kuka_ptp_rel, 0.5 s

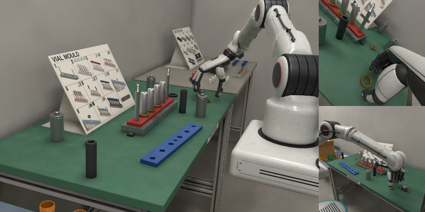R joints 66 58 57 18 80 -125, 469 -586 50, 1 1 -100, 95 33 1, 66, tips 21 23 177, 30 110 178, 6 110 178, -17 111 173, -39 114 155. Torso joints 507. Base. Camera 31 1015 480, 38 -88 -30, -91 -41 5

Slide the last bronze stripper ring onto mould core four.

PTP_REL {A1 -0.21, A2 1.61, A3 0.50, A4 1.04, A5 -2.62, A6 -0.42}
GRIP(65.5)
